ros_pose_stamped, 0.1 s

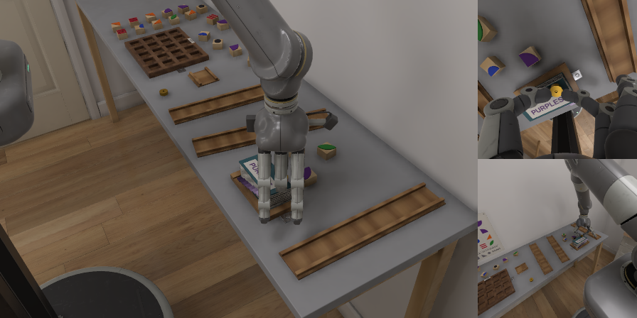R 586 -219 70, 0 0 -100, -45 -89 0, 16, tips 0 -23 158, 30 111 167, 0 17 161, -30 110 169. Camera 297 -844 723, 23 72 -66, 93 -36 -7
pose: {position: {x: 0.5857, y: -0.2192, z: 0.0698}, orientation: {x: 0.973, y: -0.230, z: 0.001, w: 0.000}}
gripper: {position: 0.0161}
thumb: {thumb_x: 0.0000, thumb_y: -0.0225, thumb_z: 0.1585}
index: {index_x: 0.0303, index_y: 0.1111, index_z: 0.1673}
middle: {middle_x: 0.0000, middle_y: 0.0169, middle_z: 0.1609}
ring: {ring_x: -0.0303, ring_y: 0.1097, ring_z: 0.1689}

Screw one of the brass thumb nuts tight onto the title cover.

pose: {position: {x: 0.5856, y: -0.2183, z: 0.0696}, orientation: {x: 0.947, y: -0.322, z: 0.001, w: 0.000}}
gripper: {position: 0.0010}
thumb: {thumb_x: 0.0000, thumb_y: -0.0077, thumb_z: 0.1500}
index: {index_x: 0.0303, index_y: 0.1031, index_z: 0.1723}
middle: {middle_x: 0.0000, middle_y: -0.0071, middle_z: 0.1467}
ring: {ring_x: -0.0303, ring_y: 0.1047, ring_z: 0.1719}
